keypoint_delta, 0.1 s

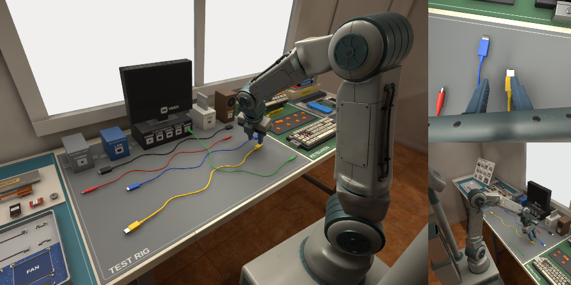R 178 465 759, 22 91 34, 79 3 -61, 32. Camera 505, 2 54 84, 100 -4 0

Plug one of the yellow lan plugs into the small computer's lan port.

R504508500504501500502501498
